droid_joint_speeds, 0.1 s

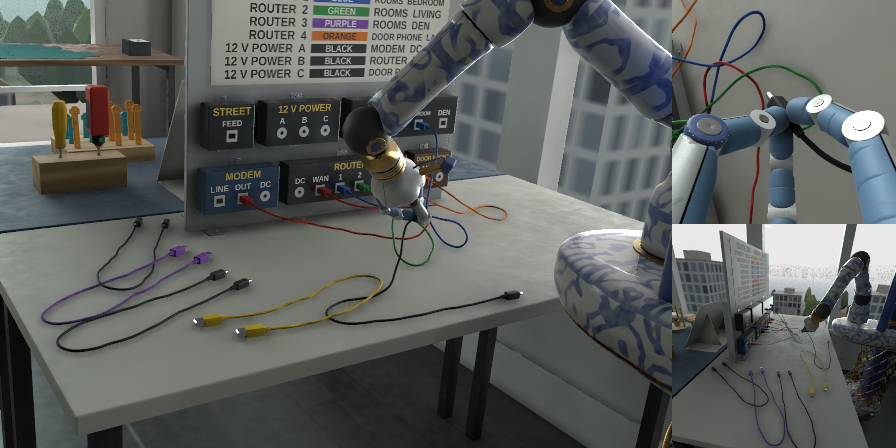R joints -67 47 -8 93 145 -72 139, 392 289 911, 37 -63 -68, -37 57 -73, 3, tips 0 -5 143, 11 4 146, -12 4 146. Torso joints 539. Base. Camera -709 979 1315, 85 -41 -32, -41 -91 7

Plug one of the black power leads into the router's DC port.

[-0.07, -0.04, -0.02, 0.04, -0.58, 0.42, -0.34, 0.94, 0.000, 0.000, 0.000, 0.000, 0.000, 0.000, 0.000, 0.000, 0.000, -0.002, 0.000, 0.000, 0.00]
